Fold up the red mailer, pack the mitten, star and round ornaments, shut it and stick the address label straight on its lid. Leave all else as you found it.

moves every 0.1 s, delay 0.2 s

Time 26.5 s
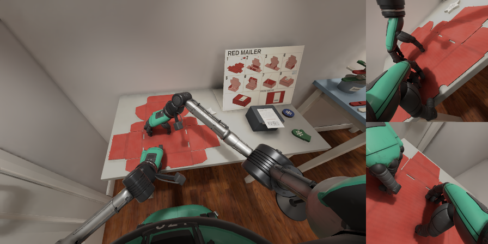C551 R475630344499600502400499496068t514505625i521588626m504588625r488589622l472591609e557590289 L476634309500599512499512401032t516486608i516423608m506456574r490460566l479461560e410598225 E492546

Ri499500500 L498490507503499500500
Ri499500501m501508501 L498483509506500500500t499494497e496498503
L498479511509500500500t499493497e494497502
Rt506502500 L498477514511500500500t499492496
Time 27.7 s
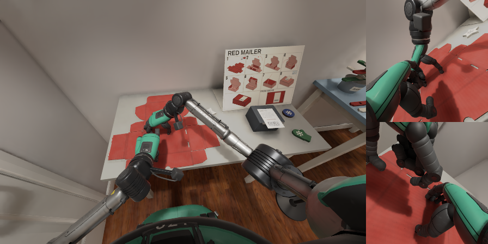C552 R475631343499600501400499495068t515506624i521588625m504589625r488589622l472591609e557590288 L475618320500592540500540408029t516483607i516423608m506456574r490460566l479461560e407597225 E492546

L504518471486500500500
L502523482489500500500
L501523494493500500500
L500516500496500500500
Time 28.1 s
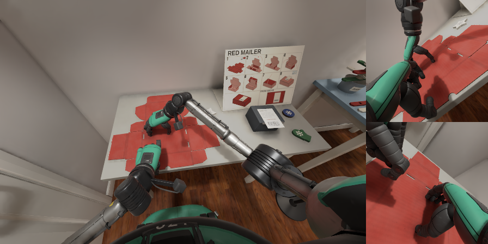C551 R475631343499600502400499495068t515505624i521588626m504589625r488589622l472591609e557590288 L476623307500597525500525403029t516483607i516423608m506456574r490460566l479461560e407596222 E492546

hold
Rm499506501
Ri500500499
Rt506502501 L499502502499500500500
L499508501493500500500
Ri500500501 L500513500487500500500
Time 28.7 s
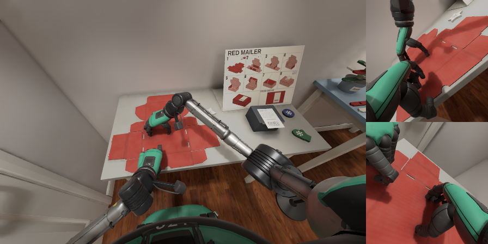C552 R475631343499600502400499495068t515505624i521588625m504589625r488589622l472591609e557590288 L477629306500598521500521402029t516483607i516423608m506456574r490460566l479461560e408597221 E492546

L500513500488500500500
L500510501491500500500
L499508501493500500500
L499507502494500500500
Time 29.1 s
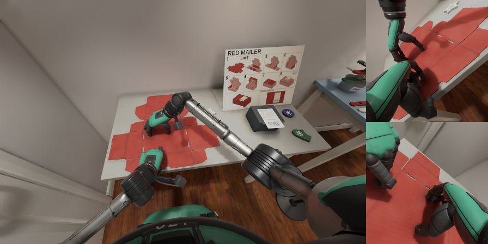C552 R475631343499600501400500495068t515505625i521588625m504588625r488589622l472591609e557590288 L477633305500600508500508400029t516483607i516423608m506456574r490460566l479461560e410598223 E492546

Rm500505502
L500503501498500500500
hold
hold
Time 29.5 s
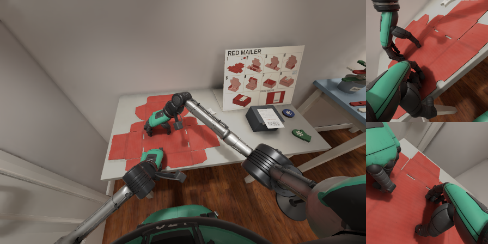C551 R475631343499600501400499495068t515506625i521588626m504589625r488589622l472591609e557590289 L477635306500600501500501400028t516483607i516424607m506456574r490460566l479461560e411599226 E492546

Ri500501499 L499499502506500500500i499499501
L499495502511500500500i499498501
L499496502510500500500
Rt507503500 L500500502i500500499
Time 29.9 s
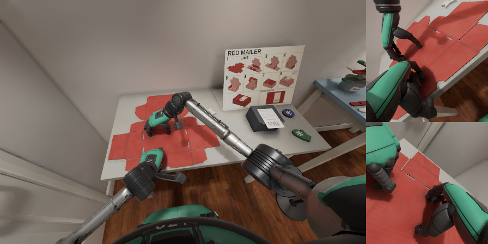C552 R475630343499600501400499495068t515505625i521588625m504588625r488589622l472591609e557590288 L476634306500600506500506400029t516483607i516423608m506456574r490460566l479461560e411599225 E492546

Rm500506501 L500504503i500501500
Ri500500501 L500504503
L499503502
hold
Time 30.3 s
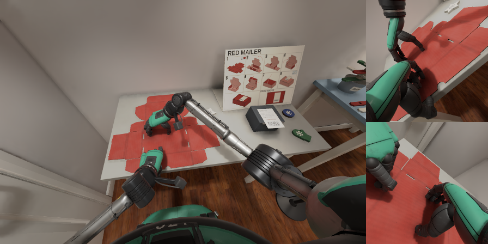C552 R475631343499600502400499495068t515505624i521589625m504589625r488589622l472591609e557590288 L477634307500599513500513401029t516483607i516423607m506456574r490460566l479461560e410598222 E492546

Ri500499500
hold
Rm500505502
R502517497 L499501503
L499502506
Ri500499500m500505502 L498502509
L498502510
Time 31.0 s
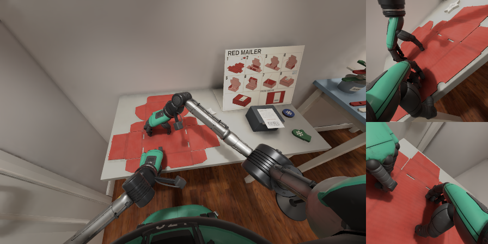C551 R475631343499600502400499495068t515505624i521589625m504588625r488589622l472591609e557590288 L476634307500599512500512401029t516483607i516423608m506456574r490460566l479461560e410598222 E492546

Rt507503501i500499500 L498502509
Ri500499500 L498502508
L498503508
L498503507t500496499e497499504
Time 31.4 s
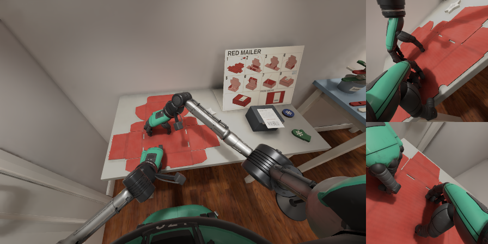C551 R475631344499600502400499495068t515505624i521588625m504588625r488589622l472591609e557590289 L476634309500599512500512401032t516486607i516423608m506456574r490460566l479461560e410598225 E492546

hold
Ri500501500 Lt499495499
L498502507t499494498
L498497507501500500500
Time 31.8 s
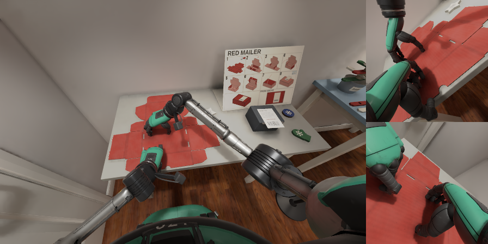C551 R475631344499600502400499495068t515505625i521588625m504588625r488589622l472591609e557590289 L476634309500599512500512401032t517487608i516423608m506456574r490460566l479461560e410598226 E492546

L498491508503500500500t499493498
L498484509506500500500
Rt508504500m500505501 L498479511509500500500t498492496
L498477515512500500500t498491495
Rm501505501 L497477518513500500500
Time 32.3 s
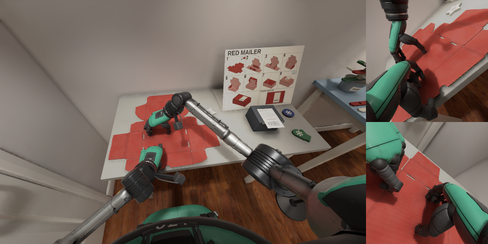C551 R475630344499600502400499495068t515505625i521588625m504588625r488589622l472591609e557590289 L476631310500599515499515401032t517487609i516423608m506456574r490460566l479461560e409598225 E492546

Ri500499500 L497482519512500500500t499497498
L497484517512500500500t500504502
L497488517510500500500
L498493513506500499500t501504502
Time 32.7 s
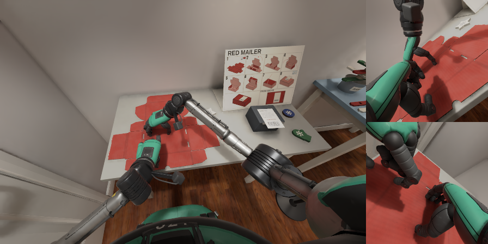C552 R475631343499600502400499495068t516505624i521589625m504589625r488589622l472591609e557590288 L475622315500595531499531405024t515478604i516423608m506456574r490460566l479461560e408597224 E492546

Rm500504502 L500499496499500499500
Rm500503502 L503505477493500500500t500501500e497498492
L505512468489500500500
Rt506504501 L504518472487500500500
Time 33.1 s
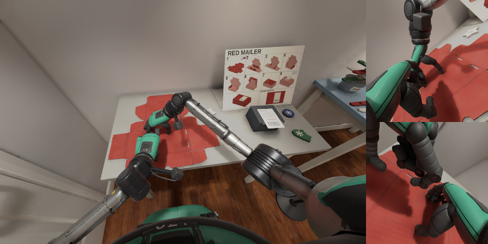C552 R475631343499600502400499495068t516505624i521589625m504589625r488589622l472591609e557590288 L475618319500592539500539408029t516483607i516423608m506456574r490460566l479461560e408597225 E492546

Ri500499500 L502523483489500500500
L501524494492500500500
L500516500
hold
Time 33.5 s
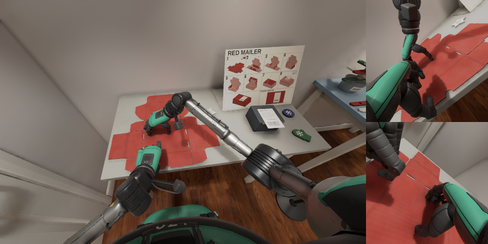C552 R475630344499600502400499495068t515505624i521588625m504589625r488589622l472591609e557590288 L476625307500597524499524403029t516484607i516423608m506456574r490460566l479461560e408597221 E492546

hold
hold
R503518497 L499508500496500500500
L499514500492500500500
R503519496 L499515502493500500500
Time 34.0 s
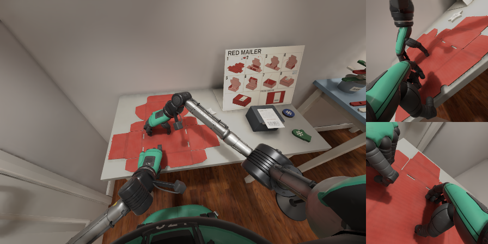C552 R475630343499600502400499495068t515505624i521588625m504588625r488589622l472591609e557590288 L477629307500598521499521402029t516484607i516423608m506456574r490460566l479461560e408597221 E492546

L499511505496500500500
Rt506505501 L499506507498500500500
Ri500501500 L499503510
L498502511
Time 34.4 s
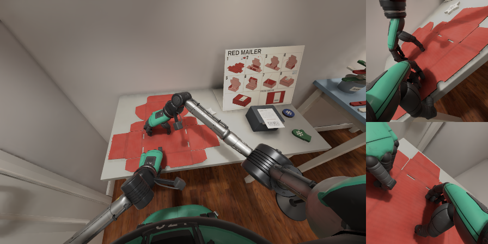C552 R475630344499600502400499495068t515505624i521588625m504588625r488589622l472591609e557590288 L476634307500599513499513401029t516484607i516423608m506456574r490460566l479461560e409598222 E492546

R503519497m501503501 L498502511
Rt506505500 L497501509t501499500
L497500508
L498496508502500500500t500497499
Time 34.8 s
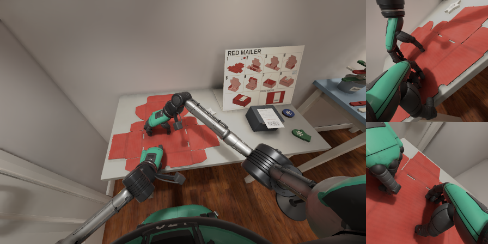C551 R475630344499600502400500496068t515505625i521588625m504588625r488589622l472591609e556590289 L476634310500599512499512401031t516485607i516423608m506456574r490460566l479461560e410598225 E492546

L498490508505500500500t499496499
L498484509508500500500t499495498e495497501
Rm502503502 L498481511510499500500t498494497
Ri500499501 L498479514510499500500t498493497
